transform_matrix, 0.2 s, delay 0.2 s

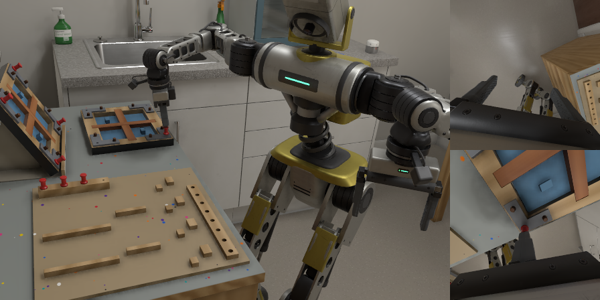R 164 -443 80, -11 9 -99, -65 -76 0, 0. L 330 370 204, 0 0 -100, 42 -91 0, 110. Base. Camera 1069 597 671, -68 -58 -45, -67 74 6
right matrix: 0.752 -0.650 -0.109 0.164 -0.644 -0.760 0.089 -0.443 -0.140 0.004 -0.990 0.080; gripper: 0.000
left matrix: 0.906 0.423 -0.001 0.330 0.423 -0.906 0.001 0.370 -0.001 -0.001 -1.000 0.204; gripper: 0.110
base: 0.000 0.000 0.000

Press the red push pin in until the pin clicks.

right matrix: 0.752 -0.650 -0.109 0.163 -0.644 -0.760 0.089 -0.443 -0.141 0.003 -0.990 0.074
left matrix: 0.906 0.423 -0.001 0.330 0.423 -0.906 0.001 0.369 -0.001 -0.001 -1.000 0.204
